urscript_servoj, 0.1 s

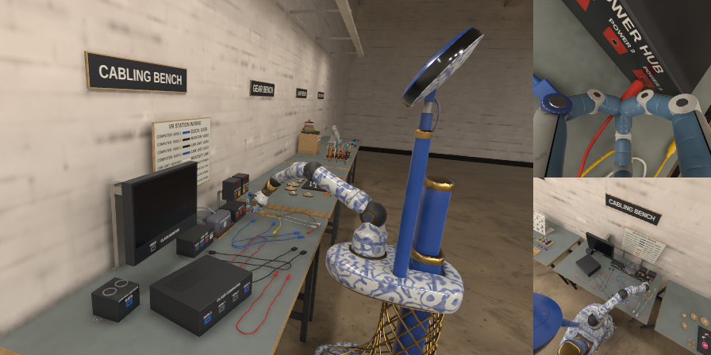R joints 21 62 -21 59 57 40 4, 726 -315 40, 57 0 -82, 30 -93 22, 0, tips 0 -9 133, 5 3 130, -7 6 134. Torso joints 529. Base. Camera 105 1380 702, 29 -93 -24, -95 -31 6
servoj([0.3670, 1.0833, -0.3668, 1.0321, 0.9907, 0.6988, 0.0640])
rq_move(255)
set_thumb([0.000, -0.009, 0.133])
set_index([0.005, 0.003, 0.130])
set_middle([-0.007, 0.006, 0.134])
set_torso([0.529])
set_base([0.000, 0.000, 0.0000])

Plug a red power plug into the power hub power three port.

servoj([0.3652, 1.0940, -0.3690, 1.0128, 0.9892, 0.7003, 0.0747])
rq_move(213)
set_thumb([0.000, 0.014, 0.112])
set_index([-0.019, -0.011, 0.103])
set_middle([0.021, -0.012, 0.100])
set_base([0.000, 0.000, 0.0005])
